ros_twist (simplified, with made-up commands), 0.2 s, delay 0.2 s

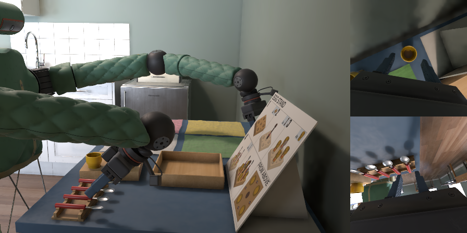R 635 -376 76, -70 -8 -71, 11 -99 0, 34. L 1044 150 95, 36 -21 -91, -50 -87 0, 70. Base. Camera 976 -1058 419, -20 95 -22, 98 21 2

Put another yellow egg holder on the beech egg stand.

right_twist: {linear: {x: 0.000, y: 0.000, z: 0.000}, angular: {x: 0.00, y: 0.00, z: 0.00}}
right_gripper: {position: 0.034}
left_twist: {linear: {x: 0.004, y: -0.001, z: -0.017}, angular: {x: 0.00, y: 0.00, z: 0.00}}
left_gripper: {position: 0.067}
cmd_vel: {linear: {x: 0.000, y: 0.000}, angular: {z: 0.00}}
